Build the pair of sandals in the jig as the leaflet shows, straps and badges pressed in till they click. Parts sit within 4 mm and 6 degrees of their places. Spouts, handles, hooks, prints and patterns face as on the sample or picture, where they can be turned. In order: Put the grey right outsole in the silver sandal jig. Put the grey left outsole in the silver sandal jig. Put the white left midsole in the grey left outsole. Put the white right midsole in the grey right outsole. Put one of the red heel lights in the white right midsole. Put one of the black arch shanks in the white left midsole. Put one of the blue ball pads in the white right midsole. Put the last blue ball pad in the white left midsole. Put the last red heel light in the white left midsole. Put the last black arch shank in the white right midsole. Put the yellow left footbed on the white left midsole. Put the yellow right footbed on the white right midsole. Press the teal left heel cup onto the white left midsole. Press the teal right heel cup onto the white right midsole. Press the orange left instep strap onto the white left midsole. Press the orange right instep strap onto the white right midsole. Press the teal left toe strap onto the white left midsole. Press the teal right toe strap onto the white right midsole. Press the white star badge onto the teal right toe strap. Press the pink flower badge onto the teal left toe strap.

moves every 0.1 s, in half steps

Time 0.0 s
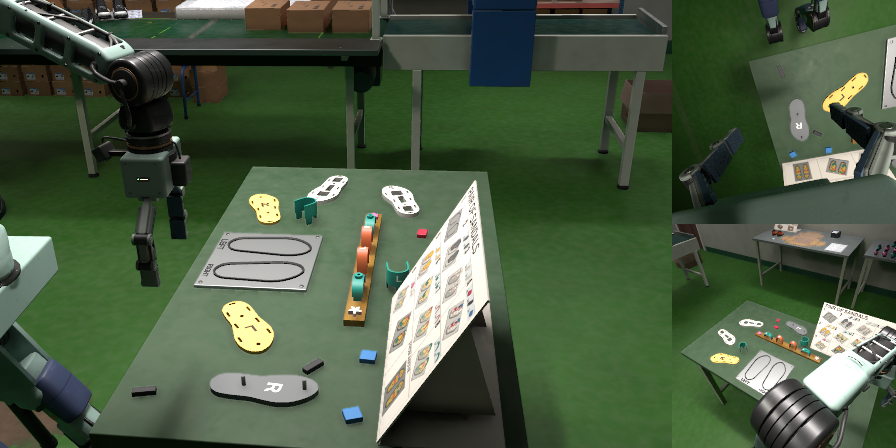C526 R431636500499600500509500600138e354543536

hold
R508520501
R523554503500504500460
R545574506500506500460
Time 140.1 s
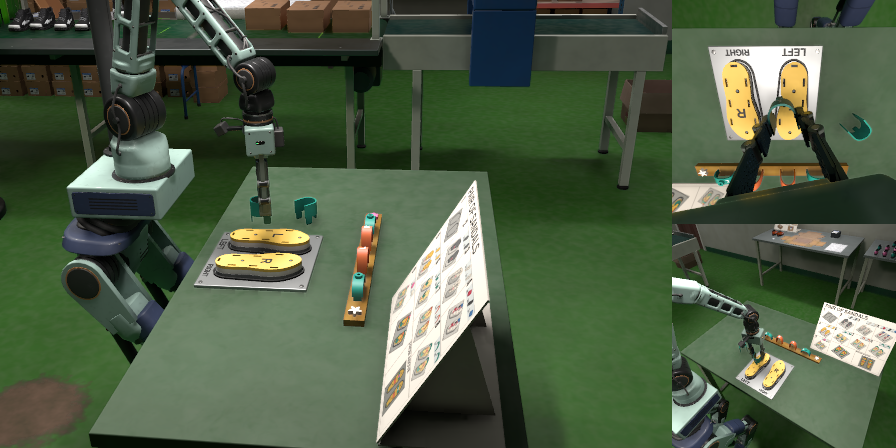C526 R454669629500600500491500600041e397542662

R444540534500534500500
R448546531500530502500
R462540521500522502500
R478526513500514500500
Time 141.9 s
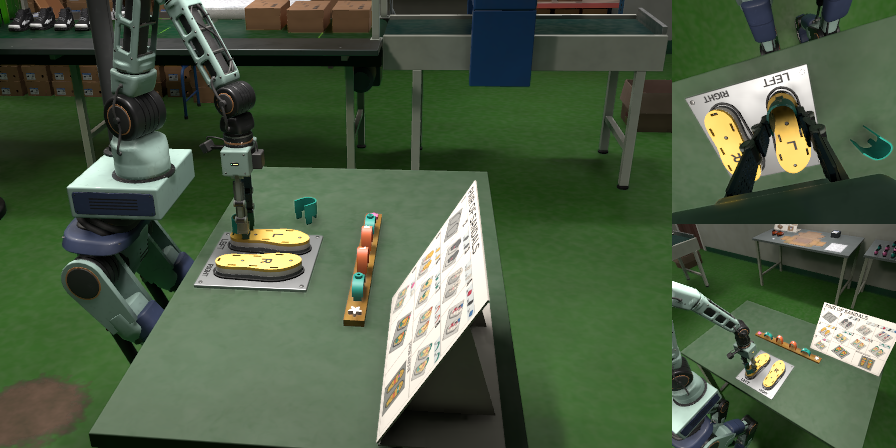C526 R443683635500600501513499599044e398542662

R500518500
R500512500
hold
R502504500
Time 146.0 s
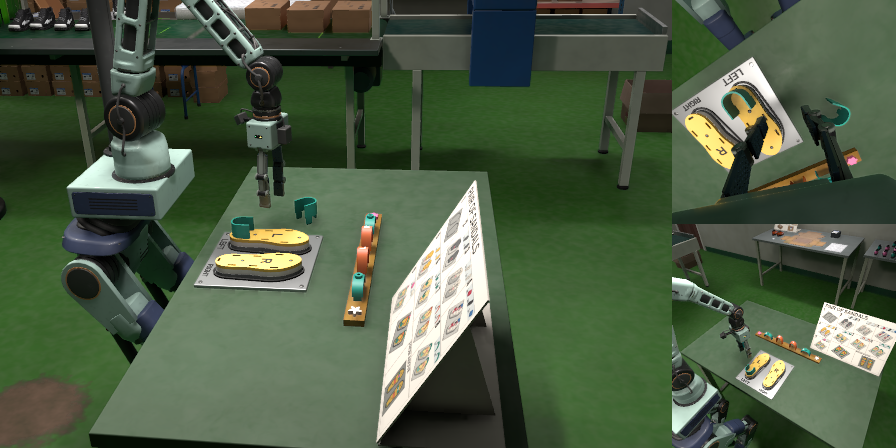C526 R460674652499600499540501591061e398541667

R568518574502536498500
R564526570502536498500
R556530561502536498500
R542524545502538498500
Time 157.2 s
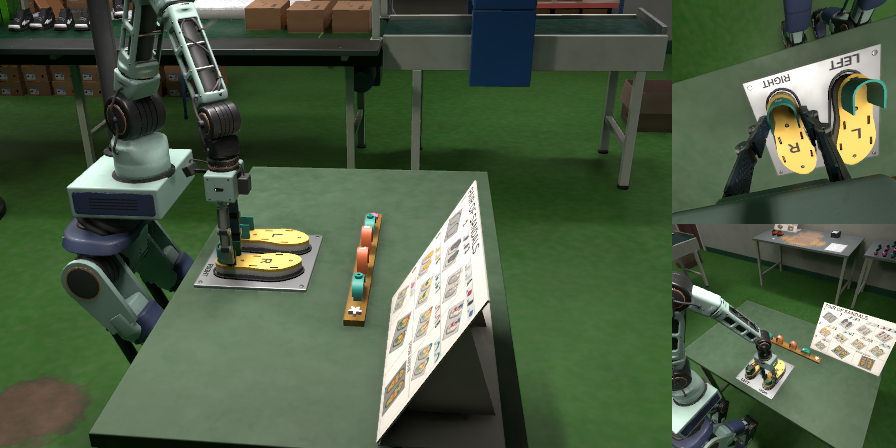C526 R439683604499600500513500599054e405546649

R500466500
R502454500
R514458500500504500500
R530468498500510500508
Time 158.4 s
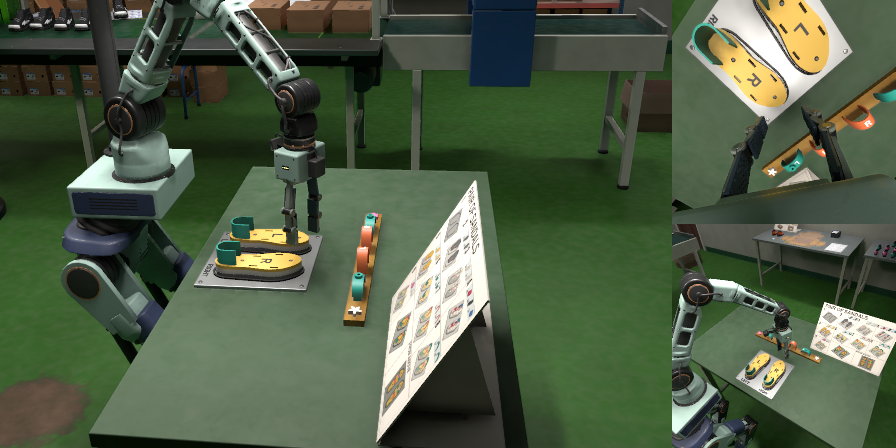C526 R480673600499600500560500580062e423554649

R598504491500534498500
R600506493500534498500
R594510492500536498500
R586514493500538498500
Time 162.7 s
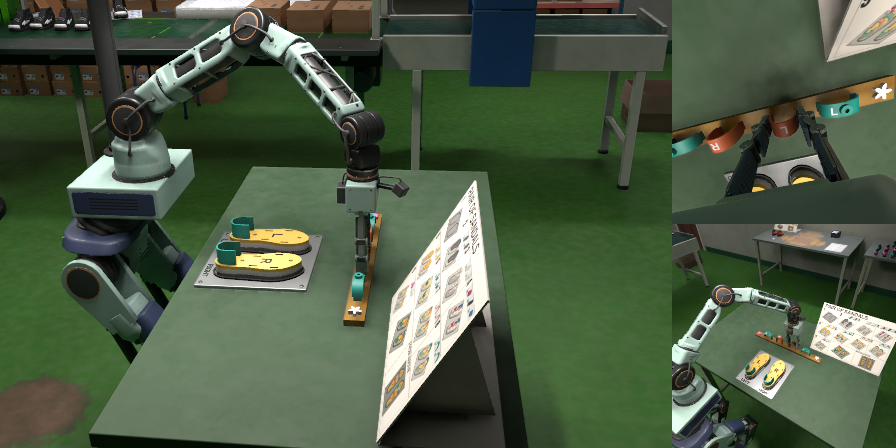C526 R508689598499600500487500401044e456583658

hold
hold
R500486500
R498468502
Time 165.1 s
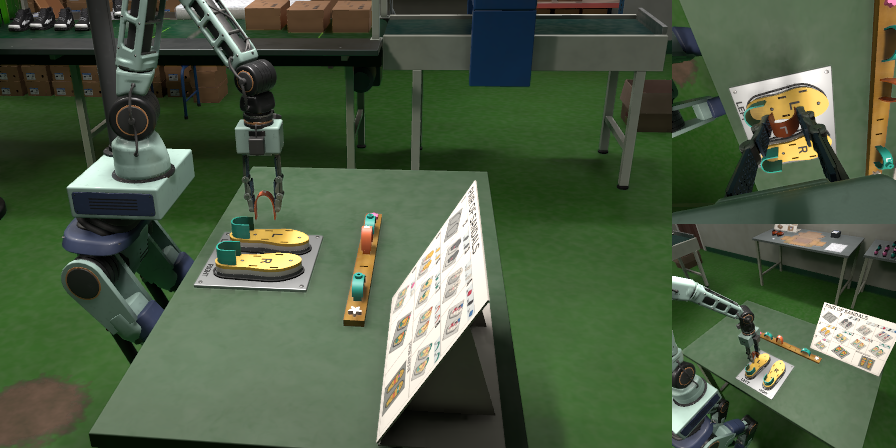C526 R455671633499600500600501502044e401542670

R500500500500394500500
R500500500500396500500
R502500500500394500500
R500500500500396500500
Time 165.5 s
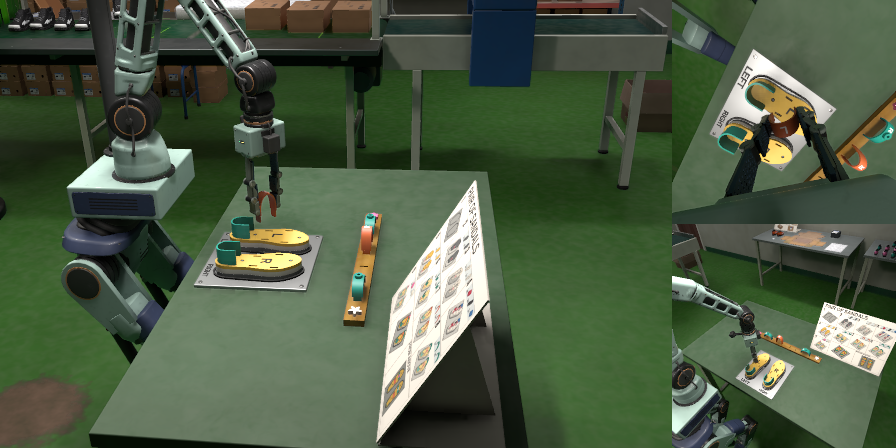C526 R455671633500600500568500574044e400542668

R500500500500410500500
R500500500500426500500
R500506500500452500500
R500516500500474500500
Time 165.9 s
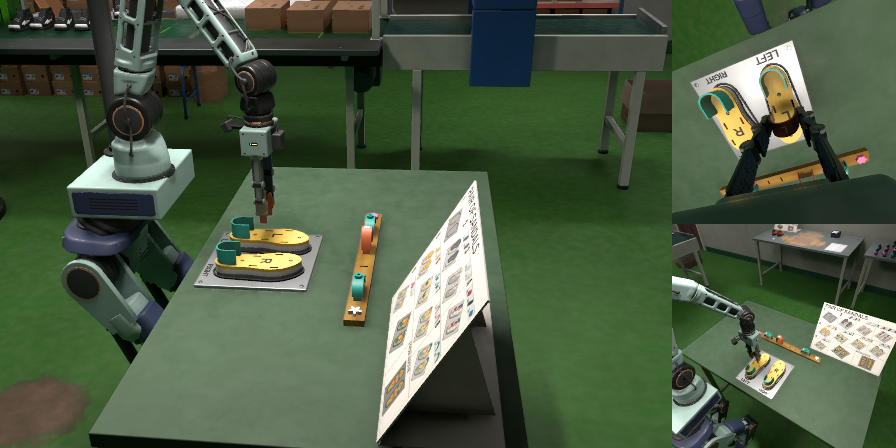C526 R455671633500600500519500598044e400542667

R500530500500488500500
R500536498
R500532498
R500520500
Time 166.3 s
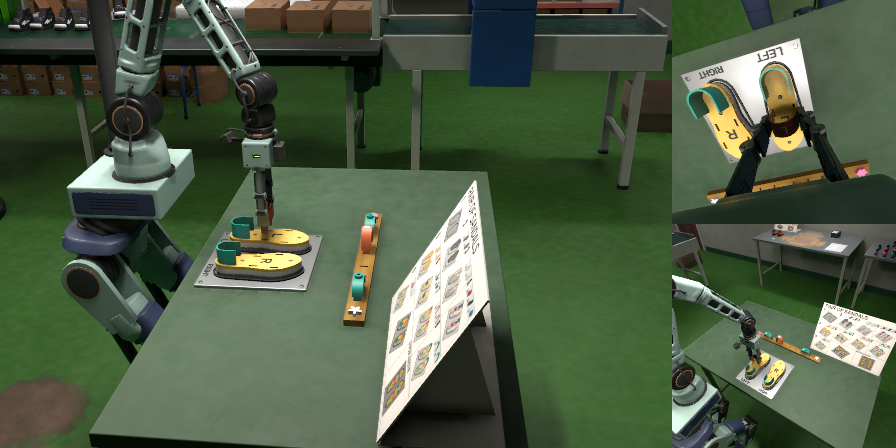C526 R455678633499600500513500599044e406543666

R500510500
R500502500
hold
hold
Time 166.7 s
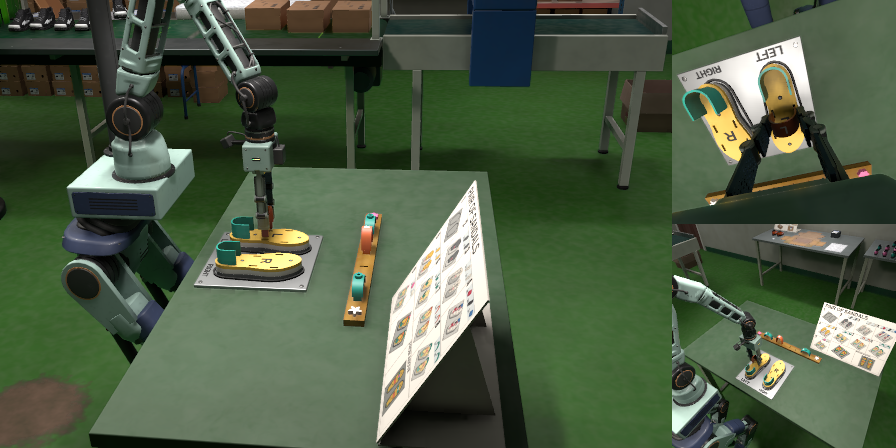C526 R455679633499600500514500599044e407544666

hold
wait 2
R500502500500498500500
R498506498
R498508498
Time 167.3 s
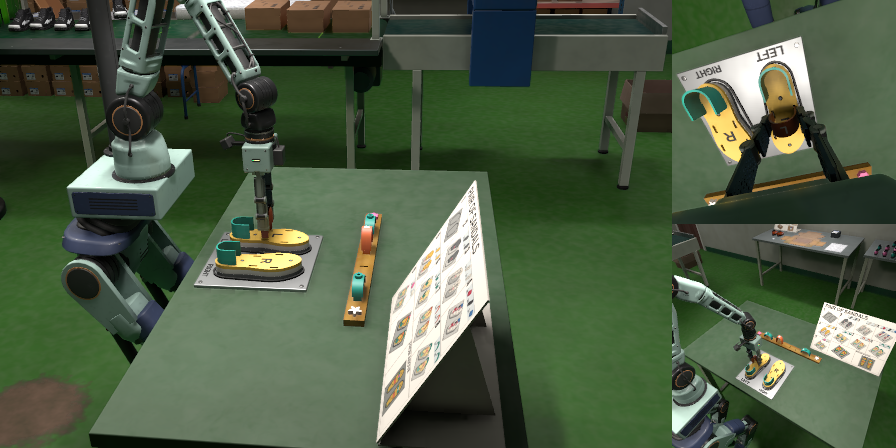C526 R455680633499600500513500599044e407544666

R500508500
R500512500
R500518500
R500520500
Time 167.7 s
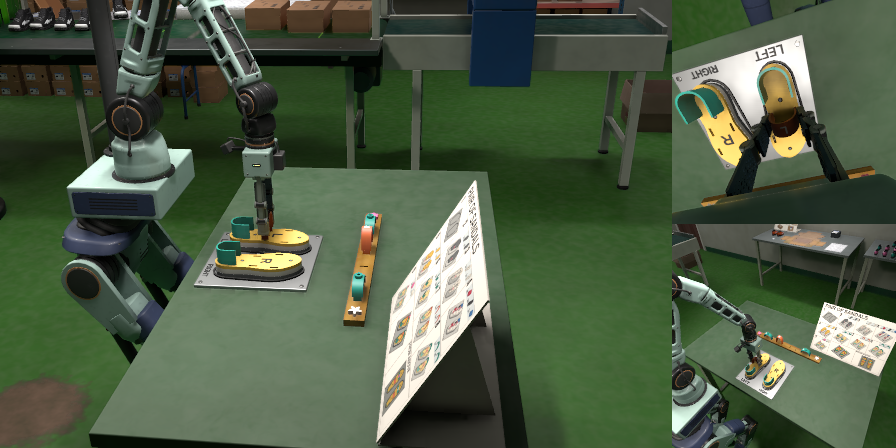C526 R455683633499600500513500599044e409545665

R500518500
R500512500
hold
R500504500
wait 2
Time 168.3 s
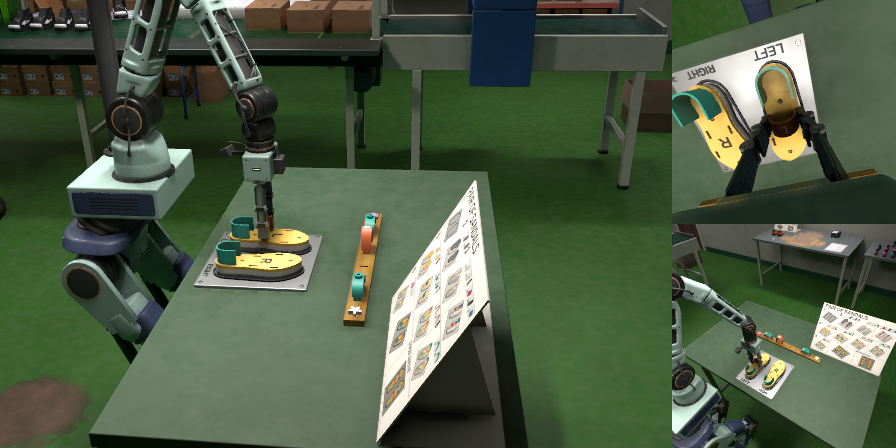C526 R455685633500600500513500599044e411545665

R500514500
R500524500
R500530500
R500534500
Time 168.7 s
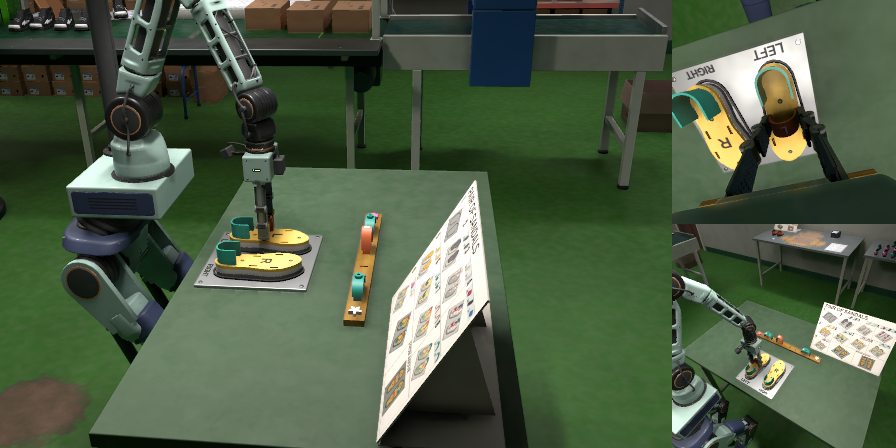C526 R455685633500600500513500599044e412546665

hold
R500534500
R500532500
hold
R500528500
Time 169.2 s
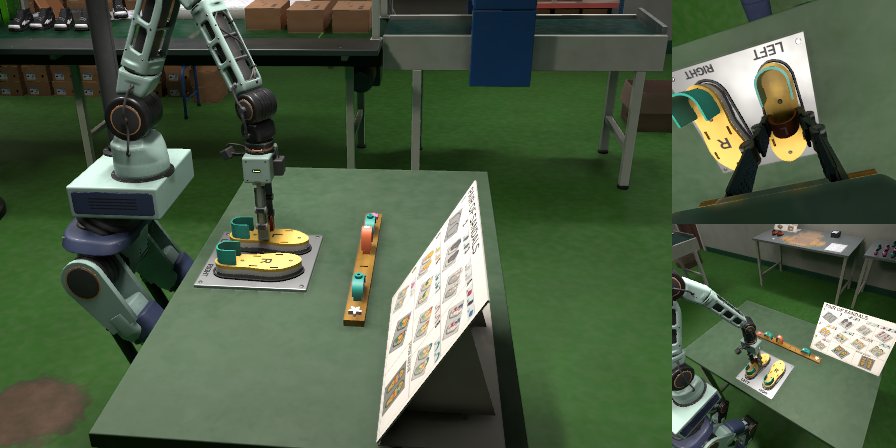C526 R455686633500600500513500599044e413546664

R500514500
R500498500
R500494500
hold
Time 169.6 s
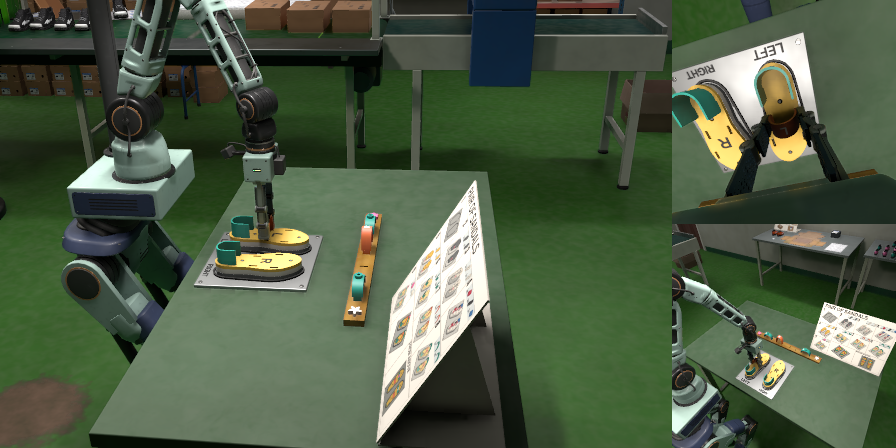C526 R455685633499600500513500599044e411546665

hold
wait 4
R500502500
R500504502500500500510
hold
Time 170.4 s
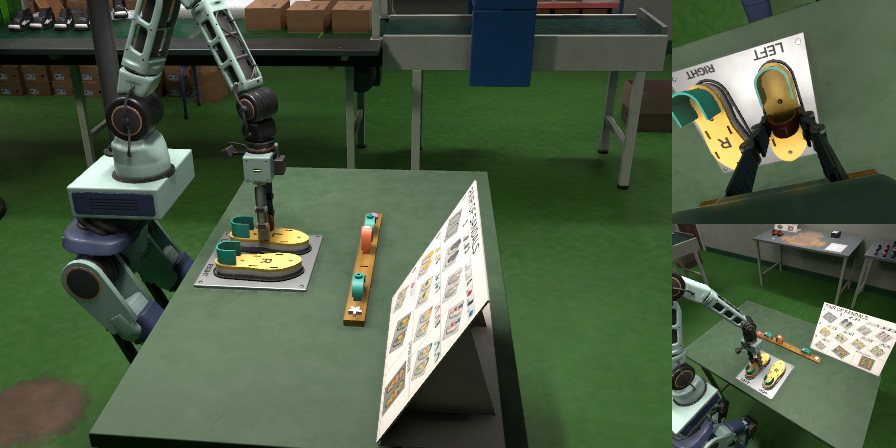C526 R455686633499600500513500599045e412546665

R500500500
hold
hold
hold
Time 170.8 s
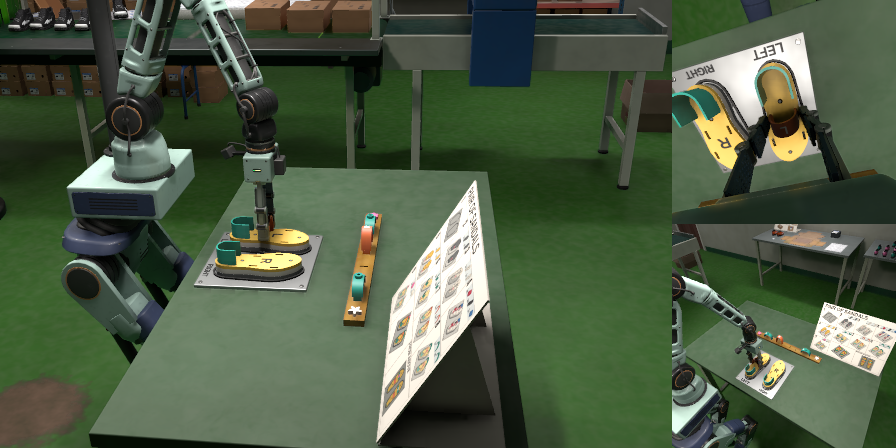C526 R455686633499600500513500599054e412546665

R500488500
R500472500
R500452500
R500438500
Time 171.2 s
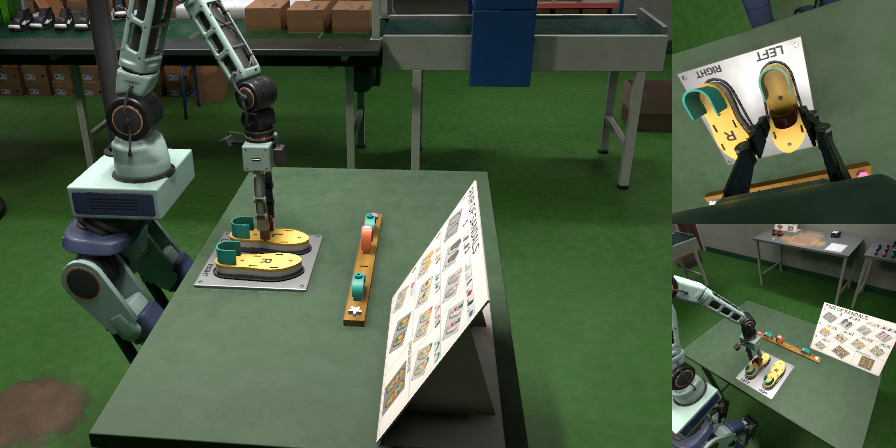C526 R455678633500600500513500599054e407544666

R506442499
R518458498500500500508
R545478492
R569492489
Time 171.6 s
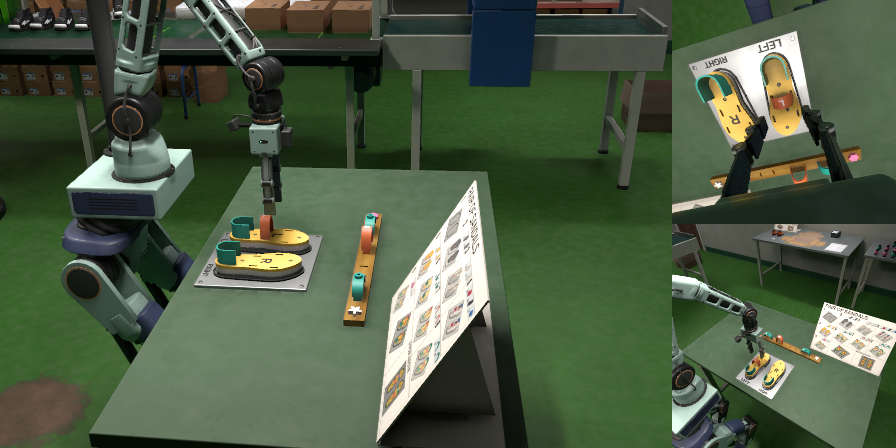C526 R462669632500600500513500599062e402542667

R587500485
R597502483500502500500e581530500
R601502483
R601502483
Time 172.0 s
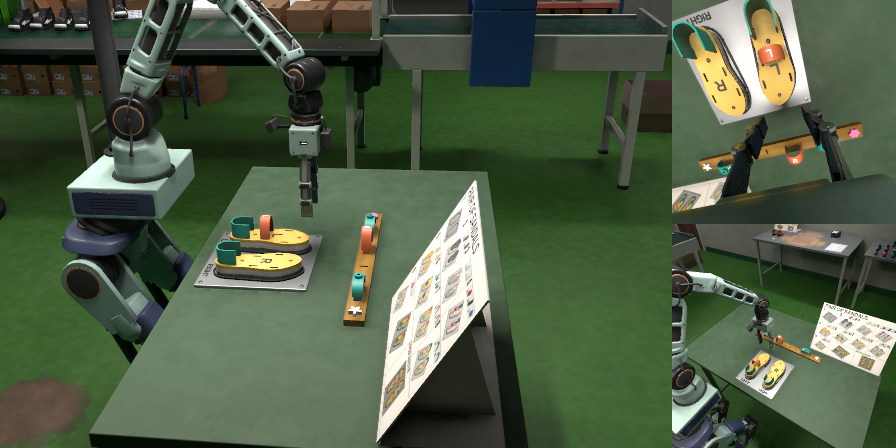C526 R483670628499600500514500599062e419549666

R598508481
R599514483500502498500
R595522484
R587528485
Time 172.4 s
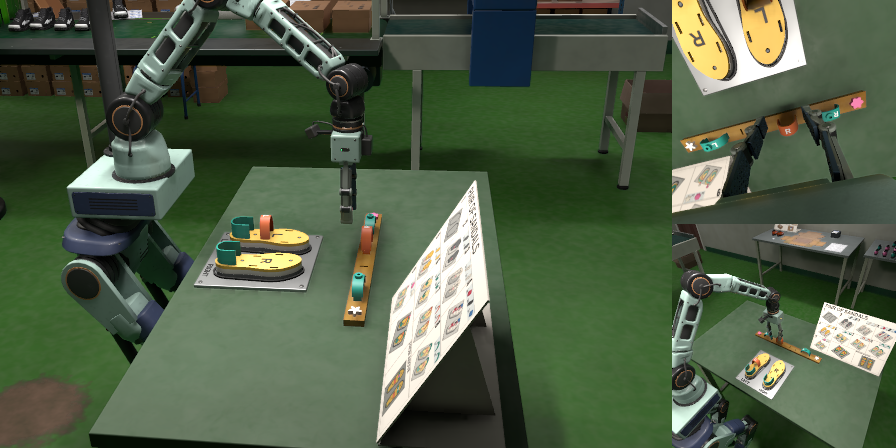C526 R504674624499600501515500599062e436560663

R563524490
R537514493
R518506496
hold
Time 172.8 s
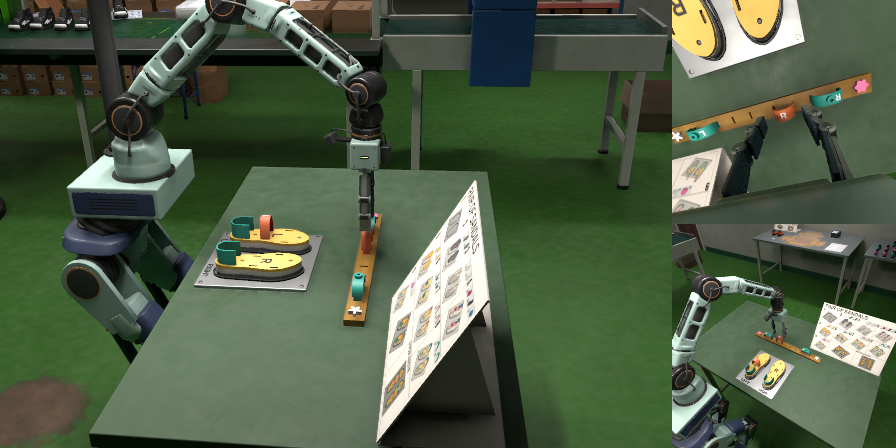C526 R512677623499600501515500599062e443567661

hold
hold
hold
R500512500500498500500
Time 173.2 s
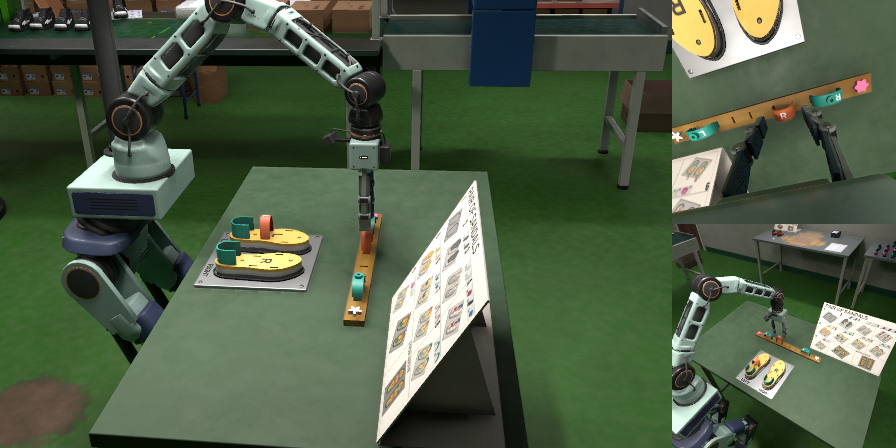C526 R512677623500600500515500599062e443566661

R500526500498496500500
R500540500498496500500
R500546500
R500542498
